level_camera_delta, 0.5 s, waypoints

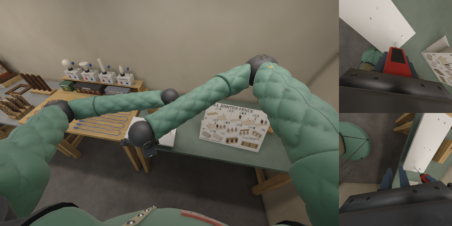R -87 556 285, 1 97 26, -33 -24 91, 18. L 7 602 477, 2 100 8, 93 -5 37, 42. Base. Camera 868, 0 74 68, 100 0 0

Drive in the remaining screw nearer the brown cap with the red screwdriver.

R500500500 L500511501500501501491 B500500500
